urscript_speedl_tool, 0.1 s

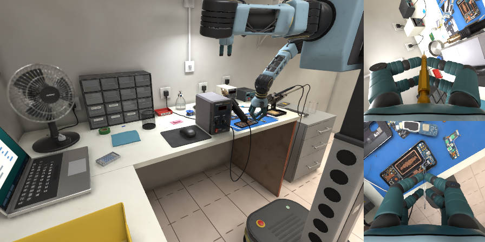R 428 406 1010, 2 98 21, 100 0 -9, 0, tips 19 -8 131, 19 7 131, -19 9 131, -19 -8 131. L 218 44 1005, 12 72 68, -12 69 -71, 4, tips 19 10 109, 19 -11 109, -19 -6 108, -19 6 108. Base. Camera 1214, -1 39 92, 100 2 0

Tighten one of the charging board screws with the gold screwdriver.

speedl(in_tool([0.007, -0.001, -0.009, 0.00, 0.00, 0.00]), a=5) # right
rq_move(255) # right
set_thumb([0.000, 0.000, 0.000]) # right
set_index([0.000, 0.000, 0.000]) # right
set_middle([0.000, 0.000, 0.000]) # right
set_ring([0.000, 0.000, 0.000]) # right
speedl(in_tool([0.000, 0.000, 0.000, 0.00, 0.00, 0.00]), a=5) # left
rq_move(255) # left
set_thumb([0.000, 0.000, 0.000]) # left
set_index([0.000, 0.000, 0.000]) # left
set_middle([0.000, 0.000, 0.000]) # left
set_ring([0.000, 0.000, 0.000]) # left
set_base([0.000, 0.000, 0.00])
